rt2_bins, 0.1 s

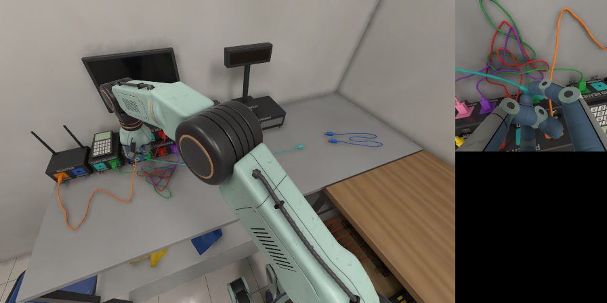R 568 320 120, 9 12 -99, 61 78 15, 16, tips 0 28 102, 10 -2 144, -10 -2 143. Base. Head -21 47. Camera 57 182 603, 64 -24 -73, -35 -94 0

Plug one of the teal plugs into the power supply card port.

0 133 125 127 129 125 103 218 128 128 128 128 128 128 128 128 128 128 128 128 128 128
